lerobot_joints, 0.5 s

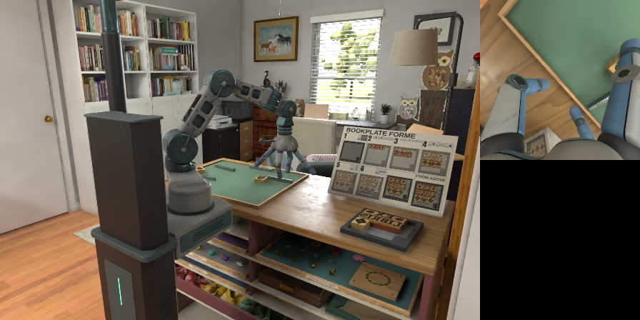R joints -55 88 28 90 0 62 -40, 512 -92 96, 0 0 -100, 99 12 0, 61, tips 0 -40 157, 124 0 138, 0 40 158, -124 0 138. Torso joints 592. Base. Camera -655 -725 500, 78 57 -26, 59 -81 -1
{"j1.pos": -55.2, "j2.pos": 87.7, "j3.pos": 27.7, "j4.pos": 90.0, "j5.pos": 0.4, "j6.pos": 62.2, "j7.pos": -39.9, "grip.pos": 38, "thumb_x.pos": 0.0, "thumb_y.pos": -39.9, "thumb_z.pos": 157.3, "index_x.pos": 124.2, "index_y.pos": 0.0, "index_z.pos": 137.8, "middle_x.pos": 0.0, "middle_y.pos": 39.9, "middle_z.pos": 157.7, "ring_x.pos": -123.9, "ring_y.pos": 0.0, "ring_z.pos": 138.3, "t1.pos": 592.3, "forward.pos": 0.0, "left.pos": 0.0, "turn_left.pos": 0.0}

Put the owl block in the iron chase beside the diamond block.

{"j1.pos": -60.4, "j2.pos": 74.9, "j3.pos": 31.5, "j4.pos": 88.3, "j5.pos": -0.7, "j6.pos": 60.2, "j7.pos": -25.4, "grip.pos": 38, "thumb_x.pos": 0.0, "thumb_y.pos": -39.7, "thumb_z.pos": 157.3, "index_x.pos": 123.5, "index_y.pos": 0.0, "index_z.pos": 138.3, "middle_x.pos": 0.0, "middle_y.pos": 40.5, "middle_z.pos": 157.6, "ring_x.pos": -123.3, "ring_y.pos": 0.0, "ring_z.pos": 138.6, "t1.pos": 592.5, "forward.pos": 0.0, "left.pos": 0.0, "turn_left.pos": 0.0}
